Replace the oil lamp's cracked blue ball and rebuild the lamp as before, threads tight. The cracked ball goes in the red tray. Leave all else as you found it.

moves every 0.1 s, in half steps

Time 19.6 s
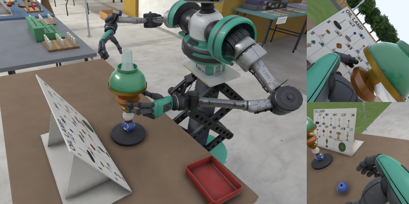C533 R451605521549572451430500429072t515503624i521590625m504590625r488591622l473592608e496585627 L486609422407500536536500593096t515511623i523395624m506395625r490459565l478460559e622603419

L492498471500558500500
L490500470499556498500l501501501e468588555
L488504470501558497500e438576528
L487502473500560500500e420542489
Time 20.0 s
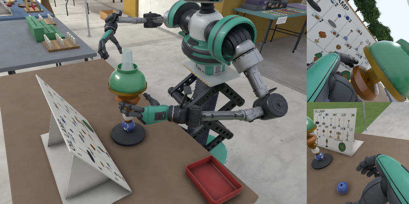C533 R451605521549572451430500429072t515503624i521590625m504590625r488591622l473592608e496585627 L485609419433500575575499567096t515511623i523395624m506395625r490460566l479461560e617616427

L482502479500562500500e407516462
L475498488500568500500
L471498495500574500500
L473498501500578500500
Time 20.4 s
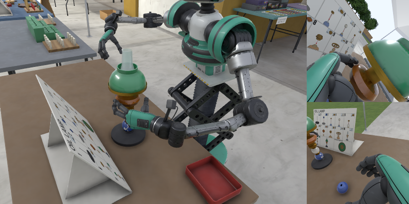C533 R451605521549572451430500429072t515503624i521590625m504590625r488591622l473592608e496585627 L482609417477499597597500523096t515511623i523395624m506395625r490460566l479461560e594617417

L475500508497580499500
L480498515497572499500
L487494519497554499500
L496496518497532499500
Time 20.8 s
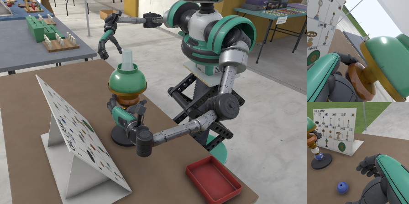C533 R450605521549572451430500429072t515503624i521590625m504590625r488591622l473592608e496585627 L480609420521499598598500479096t515511623i524395624m506395625r490460566l479461560e565610414

L501498510498514501500
hold
hold
hold
L494494502t500492501i500505502m500505500
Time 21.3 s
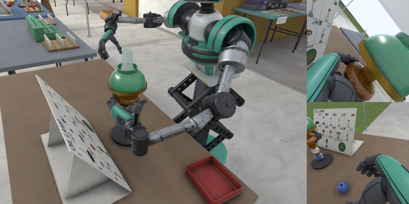C533 R450605521549572451430500429072t515503624i521590625m504590625r488591622l473592608e496585627 L480609421524500597597500476096t515511623i524394624m506395625r490460566l479461560e561609414

L491492503
L493492504t500493501i500504501m500505500
Lt500495500i500499500m500505500
L500500500499498498500t499500500m500505500
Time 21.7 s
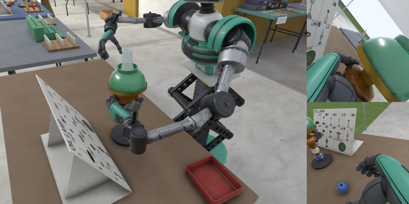C533 R450605521549572451430500429072t515503624i521590625m504590625r488591622l473592608e496585627 L479608422524500597597500476089t515504624i524399626m506400625r490460566l479461560e560609414

L500500500m500505500
L500500500500498500500t500499500m500501500
L500500500501496502500t500492501i500501500m500503500r500500499l500500499
L502500499500486500500t500486501i500504501m500505500r500500497l500500497
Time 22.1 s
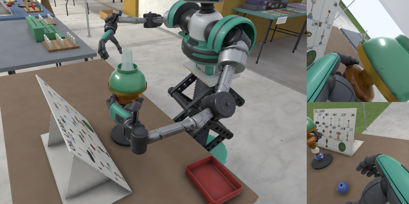C533 R450605521549572451430500429072t515503624i521590625m504590625r488591622l473592608e496585627 L479609422523500597597500477088t515504624i524398626m506403625r490460566l479461560e561609414

L506500498500474500500t500482501i500505501m500507500l501500497
L510502499501450502500r500500497
L515504499501430502500i499504501m500507500r500500497l501499497e652534507
L519504500500418500500t498483501e671522518
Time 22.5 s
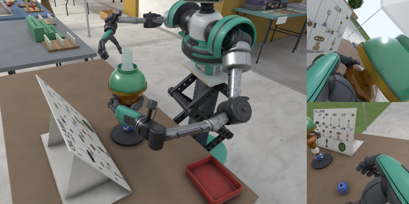C533 R450605521549572451430500429072t515503624i521590625m504590625r488591622l473592608e496585627 L479608422491501600600500509085t517503624i524400626m506405625r490460562l479461557e581615415

L520504502502414499500t497483501r500500497e662508529
L518504502503416501500i499504501r500500497l500500498e639500541
L516504503501424502500
L513502502500432500500m500508500r500499497l500500498
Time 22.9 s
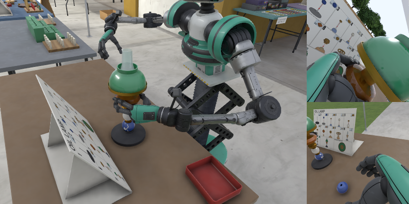C533 R450605521549572451430500429072t515503624i521590625m504590625r488591622l473592608e496585627 L480609422444500583583500556085t517502624i524400626m506404625r490460559l479460554e609615421

L511502502501436502500
L511500502501436504500e533430461
L510500505501436504500t496484501m501508500r499499499l500499499e507462472
L508500506500434500500e491528516
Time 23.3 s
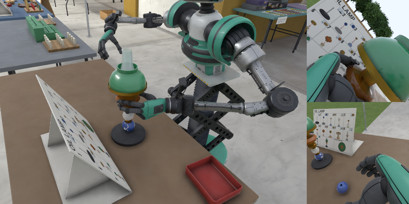C533 R450605521549572451430500429072t515503624i521590625m504590625r488591622l473592608e496585627 L480609423411499546546500589084t516502624i524401626m505404626r490459557l479460552e617604416

L507500508500422500500e466600567
L504500511498408501500t496483501i500502501r500499499l500499499e427644614
L499502515498396501500e382652648
L493500517500392500500e344624661
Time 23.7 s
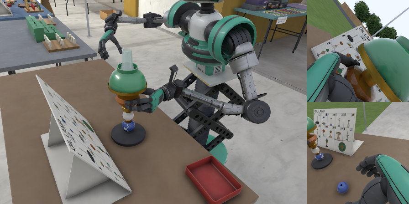C533 R451605521549572451430500429072t515503624i521590625m504590625r488591622l473592608e496585627 L481610422401500486486500599084t516504624i524403627m506406626r490458556l478459551e603629436

L489500518500392500500t495481501i500499500m501505500r500499499e319574638
L487500517498392501500i499501500e310528605
L486498513498396501500e315492584
L486498509499402503500e332466572
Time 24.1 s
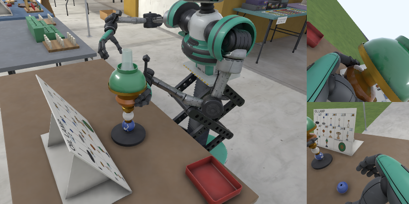C533 R450605521549572451430500429072t515503624i521590625m504590625r488591622l473592608e496585627 L480611423437500422422500563084t516503624i524403627m506405626r490457556l478458551e567637459

L487498505499422503500e370458564
L492498501498446501500e415464561
L496498499499472498500e455478547
L500498500501488497500
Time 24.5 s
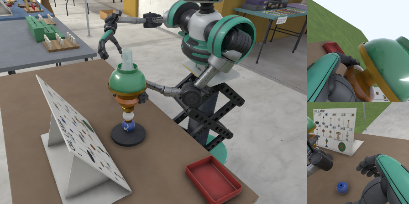C533 R450605521549572451430500429072t515503624i521590625m504590625r488591622l473592608e496585627 L480611423474500404404499526084t515503624i523403627m506404626r490457556l478458551e548630471

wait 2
Lt497488501i500502501m501505500
Lt499497500i500501500m500502500
Lt500501500i500499500m500499500
L502500499499504498500t500501500m500498500
